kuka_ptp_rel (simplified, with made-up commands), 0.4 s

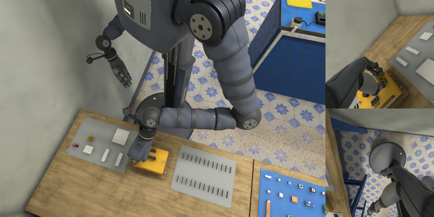R joints -45 9 0 122 39 -75 95, 175 -112 71, 9 92 -37, -8 -36 -93, 96, tips 15 -12 123, 21 106 124, 4 106 125, -13 107 122, -28 104 102. L joints -3 41 -41 121 -6 -73 67, 388 210 101, 0 0 -100, -98 -22 0, 12, tips 19 -33 124, 25 -61 125, 4 -59 124, -10 -43 56, -22 -42 51. Torso joints 876. Base. Camera 424 392 847, -31 -30 -90, -68 73 -1

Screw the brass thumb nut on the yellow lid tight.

R: PTP_REL {A1 -0.02, A2 -0.06, A3 -0.08, A4 0.29, A5 -0.20, A6 -0.19, A7 0.23}
L: PTP_REL {A1 1.51, A2 4.80, A3 -1.82, A4 0.25, A5 4.66, A6 6.82, A7 -4.73}
L: GRIP(0.0)
L: SET_thumb({thumb_x -1.7, thumb_y 0.0, thumb_z 0.0})
L: SET_index({index_x -0.1, index_y 1.4, index_z -1.6})
SET_torso({t1 -1.2})
